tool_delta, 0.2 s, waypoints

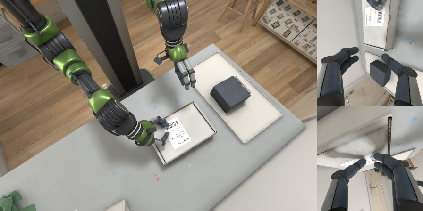R -12 624 150, 60 75 27, -26 -13 96, 17, tips 0 -17 145, 12 17 146, -12 16 147. L 71 520 302, 31 66 -69, -23 75 62, 53, tips 0 35 146, 12 -34 147, -12 -35 147. Base. Camera 1497, -6 92 38, 100 6 0

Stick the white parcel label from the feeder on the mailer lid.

R505501504500501499499t500500500i500500500m500500500 L501500500500500500501t500500500i500500500m500500500 B500500500
